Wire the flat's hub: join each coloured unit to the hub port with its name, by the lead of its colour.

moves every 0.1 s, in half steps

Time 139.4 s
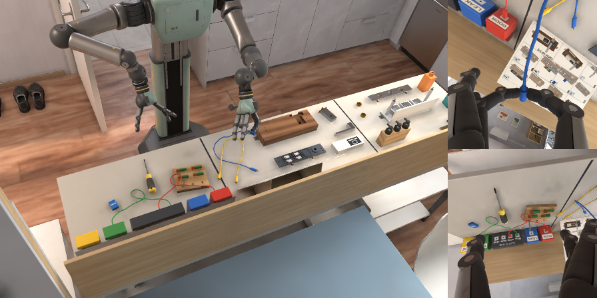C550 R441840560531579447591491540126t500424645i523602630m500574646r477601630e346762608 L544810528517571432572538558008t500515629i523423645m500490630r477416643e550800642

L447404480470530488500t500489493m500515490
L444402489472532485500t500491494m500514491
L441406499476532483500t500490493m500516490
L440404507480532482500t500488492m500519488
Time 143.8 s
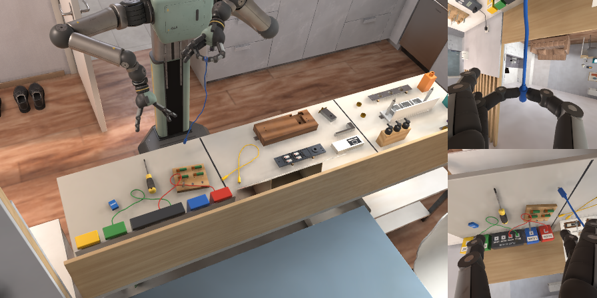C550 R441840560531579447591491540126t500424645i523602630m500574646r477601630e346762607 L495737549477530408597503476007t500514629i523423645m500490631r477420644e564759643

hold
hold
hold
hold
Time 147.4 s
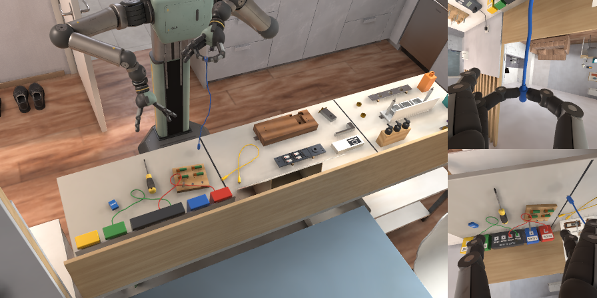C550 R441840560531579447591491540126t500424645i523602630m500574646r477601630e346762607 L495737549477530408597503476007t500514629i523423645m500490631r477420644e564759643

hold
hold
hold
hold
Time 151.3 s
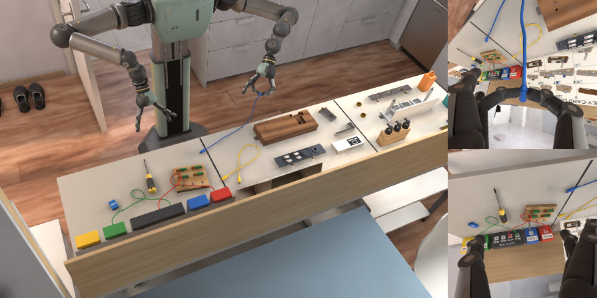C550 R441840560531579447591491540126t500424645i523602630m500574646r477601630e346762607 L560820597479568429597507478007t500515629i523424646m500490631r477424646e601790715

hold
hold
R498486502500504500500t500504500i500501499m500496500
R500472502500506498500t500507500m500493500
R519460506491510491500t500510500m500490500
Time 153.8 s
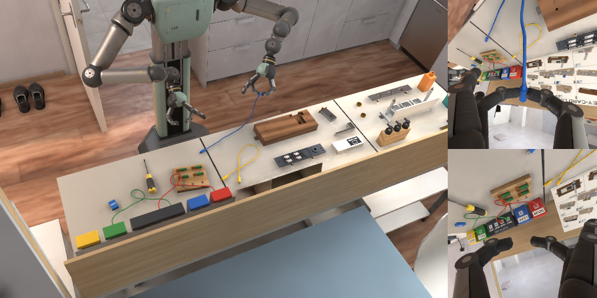C550 R474841563526553419595472512025t500476629i523601631m500519630r477601631e371814604 L560820597479568429597507478007t500515629i523424646m500490631r477424645e601790715

R531520502520516496500e563614565
R534524502526520497500t500501500i500503497m500503501r500504496e587610570
R534528502530524498500t500502500m500502500e603590564
R538534501532528498500m500501500e617566550
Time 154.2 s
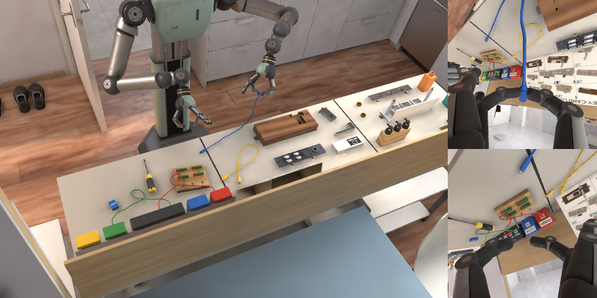C550 R481848563516568428595469492025t500477629i523600631m500520630r477600631e389838619 L560820597479568429597507478007t500515629i523424646m500490631r477424645e601790715

R542542499536532501500r500502498
R548550500541536503500
R553558501539540505500
R552564499533540506500
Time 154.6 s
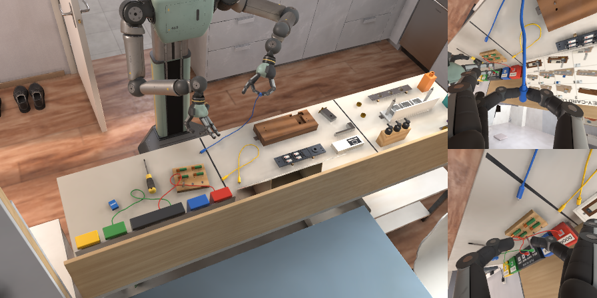C550 R492859563497586450588479459024t500478629i523600631m500520630r477599632e417844625 L561820597479568429597507478007t500515629i523424646m500490631r477424645e601790715

R546576498527536507500
R540582499519530506500
R526578499508518503500
R512564499502508500500
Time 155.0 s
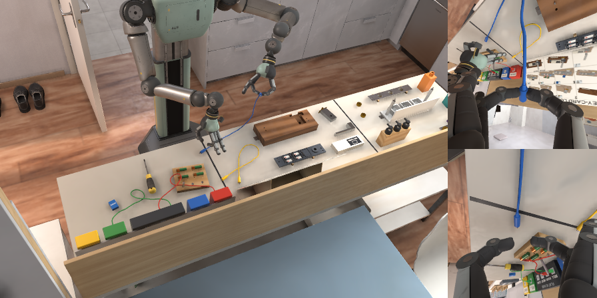C550 R500875563484592465578490438024t500478629i523600631m500520630r477599632e430840623 L561821597479568429597507478007t500515629i523424646m500490631r477424645e601790715

R502540498
R498520498
hold
hold
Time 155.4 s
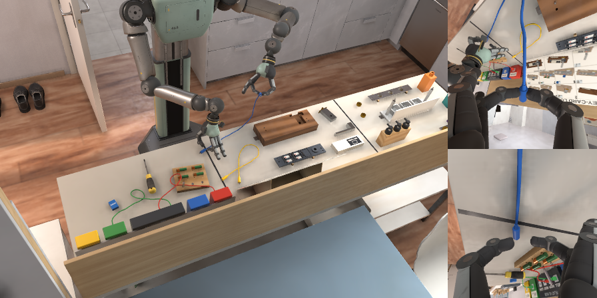C550 R501883563483592465577490437024t500478629i523600631m500520630r477599632e430840623 L560820597479568429597507478007t500515629i523424646m500490631r477424645e601790715

R498498502
hold
L496498500
hold
R494498501
hold
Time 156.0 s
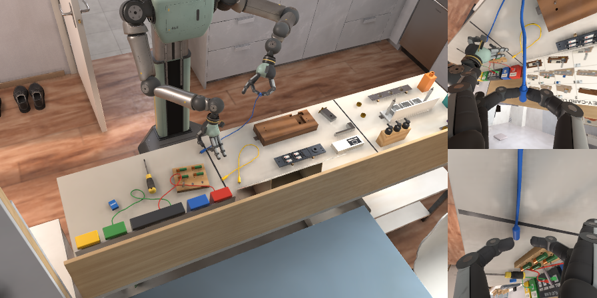C550 R501883563484592465577490437024t500478629i523600631m500520630r477599632e430840623 L561820597479568429597507478007t500515629i523424646m500490631r477424645e601790715

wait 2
R496498502
R494502501
R490506501
R490508501
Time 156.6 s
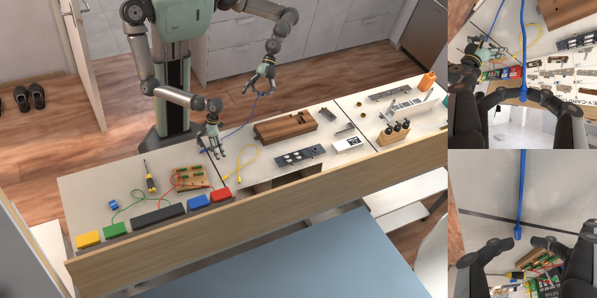C550 R500884563484592465577490437024t500478629i523600631m500520630r477599632e429841623 L561820597479568429597507478007t500515629i523424646m500490631r477424645e601790715

R492508501
R492508501
R494506501
R496506500
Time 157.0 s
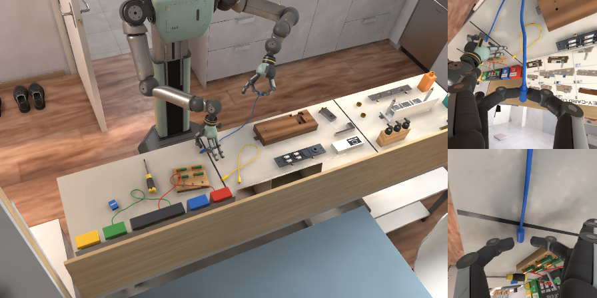C550 R499886563484592465577490437024t500478629i523600631m500520630r477599632e428841624 L560820597479568429597507478007t500515629i523424646m500490631r477424645e601790715

R496508500
R496510502
R496508502
R498508502
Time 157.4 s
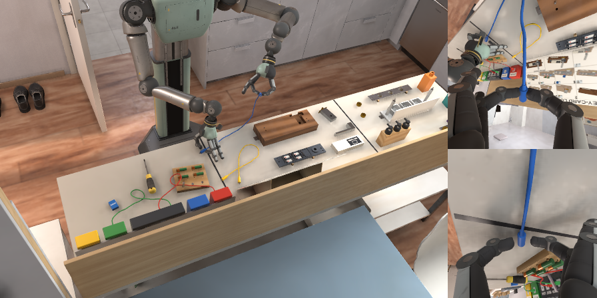C550 R499888563484592465577490437024t500478629i523600631m500520630r477599632e428841624 L561820597479568429597507478007t500515629i523424646m500490631r477424645e601790715

R498508500
R498508500
R498510500
R498498502t500500501
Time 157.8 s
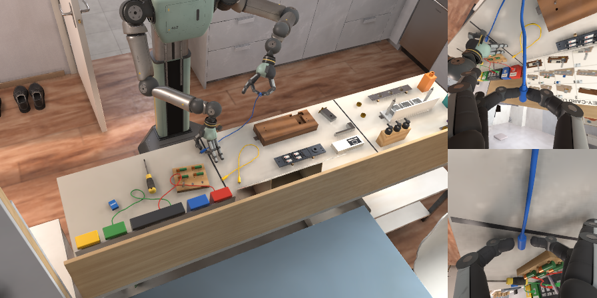C550 R499889563484592465577490437024t500479628i523600631m500520630r477599632e428841624 L560820597479567429597507478007t500515629i523424646m500490631r477424645e601790715

hold
hold
R496498500
hold
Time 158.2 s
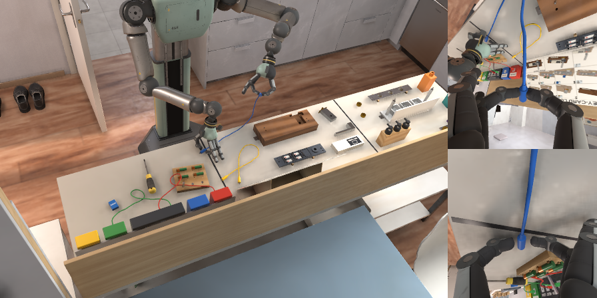C550 R499889563484592465577490437024t500479628i523600631m500520630r477599632e428841624 L561821597479568429597507478007t500515629i523424646m500490631r477424645e601790715

hold
R500498502t500499501
R504496501
R504500501
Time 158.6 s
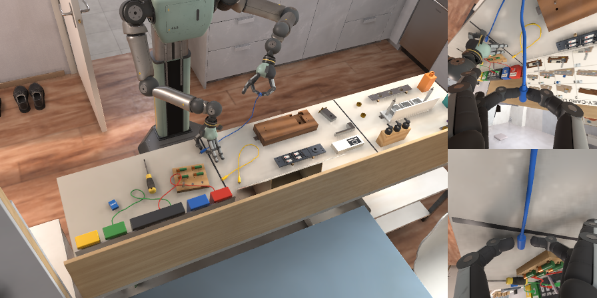C550 R499889563484592465577490437024t500478629i523600631m500520630r477599632e428841624 L560820597479568429597507478007t500515629i523424646m500490631r477424645e601790715

R500502502
hold
Rt500502500i500502498m500499500
Rt500505500m500495500
hold
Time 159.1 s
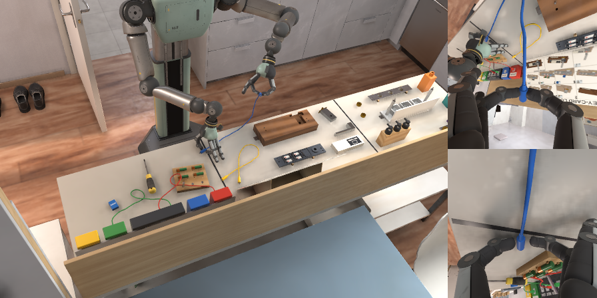C550 R500889563484592465577490437019t500481629i523600632m500518630r477599632e428841624 L560820597479568429597507478007t500515629i523424646m500490631r477424645e601790715

Rm500495500
Rt500503500m500495500
Rm500495500
Rt500503500m500495500
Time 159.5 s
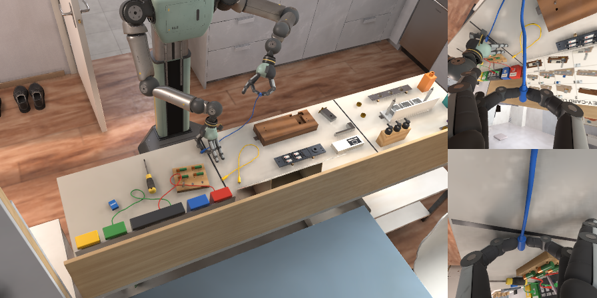C550 R500889563484592465577490437011t500484629i523600632m500512630r477599632e428841624 L561820597479568429597507478007t500515629i523424646m500490631r477424645e601790715

Rt500503500m500500501
Rt500500499m500497498
Rt500502498i500499500m500493496r500500499
Rt500503498i500496503m500491495r500496503
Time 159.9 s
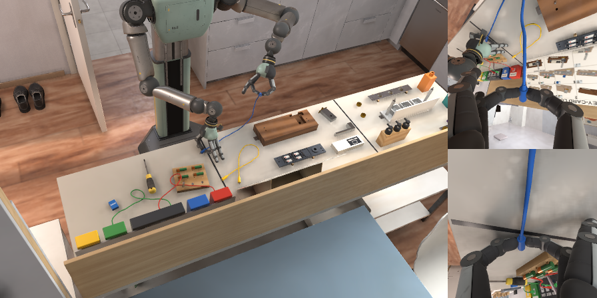C550 R500889563484592465577490437009t500484628i523597634m500511630r477597634e428841624 L561820597479568429597507478007t500515629i523424646m500490631r477424645e601790715

Rt500502499i500494505m500496498r500494504
Rm500497499
Rt500503499i500497502m500496499r500499500
Rt500504498i500496502m500495498r500501499
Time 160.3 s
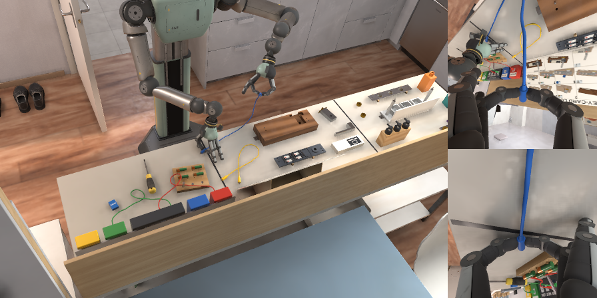C550 R500889563484592465577489437009t500484628i523594637m500511630r477588641e428841624 L561820597479567429597507478007t500515629i523424646m500490631r477424645e601790715

R496498500t500506497i500497502m500491495 L496496502
R496490500t500511493i500496503m500483489r500505497 L496482502
R494480499500498500500t500518488i500494504m500474480 L496462502
R490470497500490496500t500516490m500477483r500503498 L493442507502498500500
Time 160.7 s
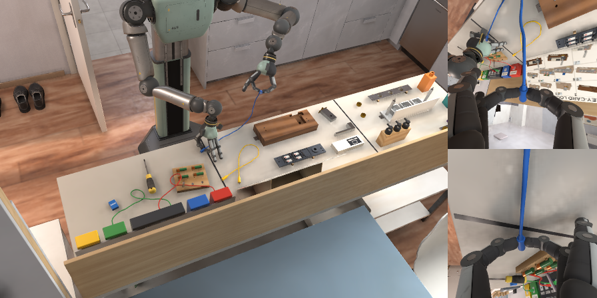C550 R499887563484592465577490438008t500485629i523590639m500510630r477589640e428841624 L561817597479567429597507478007t500515629i523424646m500490631r477424645e601788714

R481466496497478490500t500512492i500495503m500482488r500499500 L489432511504498500500
R475472497490464483500t500509494i500495503m500486492 L487446512506496501500t500488492i500499500m500517489r500499500
R473482497483454476500i500495503 L487470512508494503500t500489493m500516490e503476479
R474486499478450470500t500510493m500484490r500503498 L489484511508494501500e501476480
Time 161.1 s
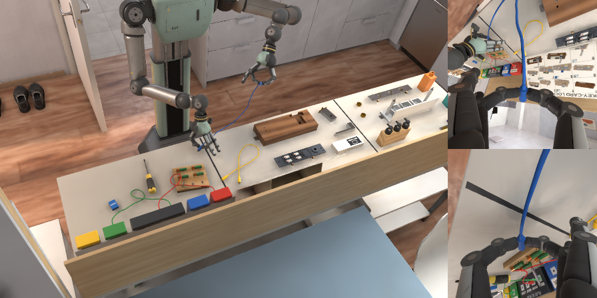C550 R495881562510589456589472465008t500485629i523584643m500510630r477583643e415847630 L559806600481571432598509482007t500515629i523423645m500490631r477423645e602783709

R474486501474452469500t500512492m500481488 L491492511510494501500e502482482
R476486503468454472500t500514490m500479485 L491498511510494501500e502484484
R476484503465454474500t500516489m500476482 L491502509510494501500e502486486
R472480505461454479500t500518487m500474479 L489506511510492501500e500488484
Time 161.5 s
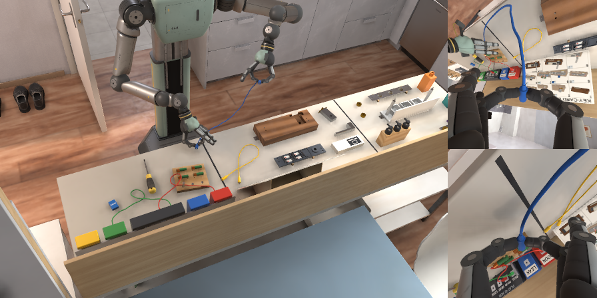C550 R491877562544571446587451507008t500485629i523583644m500510630r477585643e390848635 L557806602483576437599511487007t500515629i523423645m500490631r477423645e602779706

R467472508460456485500t500520485m500471476 L487508512512490502500e500486482
R461460511464460501500 L486514518516488502500e499482476
R459448513470464516500t500521485m500470476 L486520520518486500500e499480472
R465448512481474527500t500518487m500473480 L488522516514488500500e497482474
